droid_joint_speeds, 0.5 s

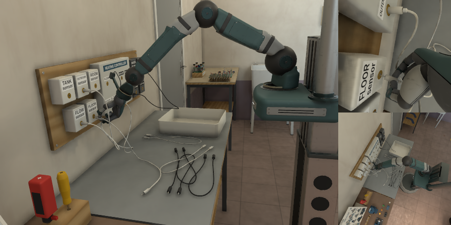R joints -16 51 82 11 136, 763 209 239, 67 62 -40, 3 -57 -82, 0, tips 17 35 106, 19 56 108, 7 45 63. Torso joints 757. Base. Camera 173 1135 566, 28 -92 -28, -96 -28 -5

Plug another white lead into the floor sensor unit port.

[0.01, 0.01, -0.14, 0.29, -0.07, 1.00, 0.000, 0.000, 0.000, 0.000, 0.000, 0.000, 0.000, 0.000, 0.000, 0.000, 0.000, 0.000, 0.000]
